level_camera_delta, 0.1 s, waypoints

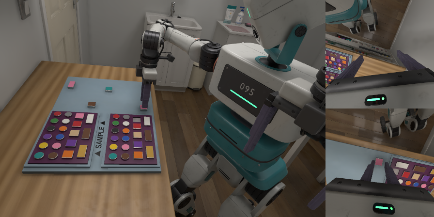R -1 507 745, 0 100 0, 19 0 -98, 38. L 270 297 262, 0 100 0, 56 0 -83, 128. Base. Camera 562, 9 58 81, 99 -15 0

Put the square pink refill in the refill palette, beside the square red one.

R501503503500500500500 L499500500500500500500 B500500500
